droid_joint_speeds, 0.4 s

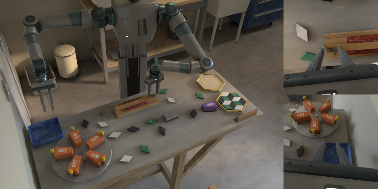R joints 62 92 -79 105 -99 33 8, 579 -596 1062, 63 11 -77, 17 -99 0, 36. L joints 52 29 -84 129 -124 100 115, 382 79 908, 0 0 -100, 34 -94 0, 52. Torso joints 850. Base. Camera 1793 -266 2235, -72 13 -68, 17 99 1

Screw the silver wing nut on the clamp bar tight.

[0.00, 0.00, 0.00, 0.00, 0.00, 0.00, 0.00, 0.72, 0.00, 0.00, 0.00, -0.01, 0.01, 0.00, 0.00, 0.92, 0.000, 0.000, 0.000, 0.000]
